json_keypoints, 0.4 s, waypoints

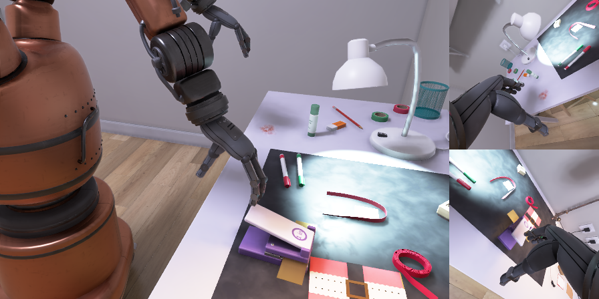R 546 -444 30, -18 -1 -98, 90 -42 -16, 81, tips 13 -10 103, 18 89 104, 3 90 105, -11 90 102. L 561 -36 139, 0 0 -100, -100 0 0, 81, tips 13 10 103, 18 -89 104, 3 -89 105, -11 -90 102. Camera 517 -915 356, 4 87 -49, 100 -5 0
{"right": {"points": [567.5, -443.2, 148.2, 500.9, -423.3, 38.2, 591.0, -465.0, 22.1], "thumb": [12.5, -10.3, 103.3], "index": [17.7, 89.0, 104.3], "middle": [3.3, 89.6, 105.3], "ring": [-10.5, 89.9, 102.2]}, "left": {"points": [561.5, -36.5, 259.1, 511.2, -36.5, 139.1, 611.8, -36.5, 139.1], "thumb": [12.6, 10.3, 103.3], "index": [17.8, -89.0, 104.3], "middle": [3.4, -89.5, 105.3], "ring": [-10.6, -90.1, 102.1]}}

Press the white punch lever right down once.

{"right": {"points": [567.9, -441.9, 143.9, 501.3, -422.0, 33.9, 591.5, -463.7, 17.8]}, "left": {"points": [561.5, -36.7, 259.3, 511.1, -36.7, 139.3, 611.7, -36.7, 139.3]}}
